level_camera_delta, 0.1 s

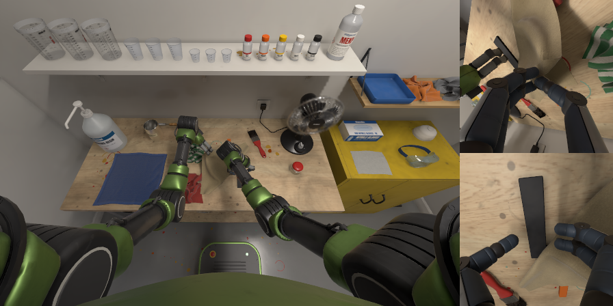R 58 888 422, 0 100 0, -100 0 -1, 47, tips 0 -32 130, 12 31 130, -12 31 130. L -115 800 505, 47 87 -18, -59 46 66, 0, tips 0 4 145, 12 -5 146, -12 -5 146. Base. Head 0 58. Camera 1836, 0 85 53, 100 0 0

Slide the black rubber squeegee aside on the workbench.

R499519500500500500501t500500500i500500500m500500500 L500500500t500469478i500526485m500525485 B500500500
